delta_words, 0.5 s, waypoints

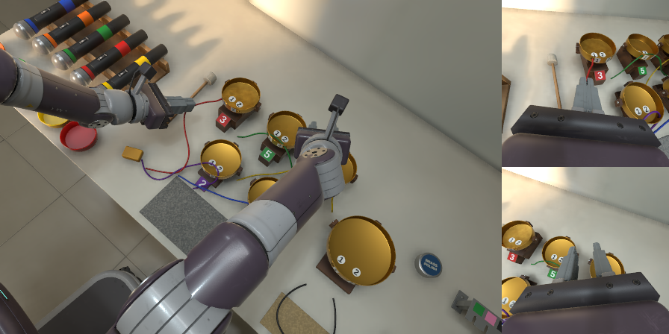R 207 564 337, 29 64 72, 96 -21 -20, 30. L -91 654 443, 73 53 44, 52 0 -85, 1. Camera 749, 9 91 40, 100 -10 0

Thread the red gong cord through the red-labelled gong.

R right 0 L right 22 down 5 away 11 close 1
